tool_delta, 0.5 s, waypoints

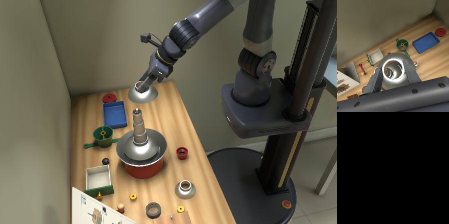R -104 591 815, -62 79 2, 3 0 100, 46. Camera 942, -2 66 75, 100 3 0

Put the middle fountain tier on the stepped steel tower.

R510444512507500492490
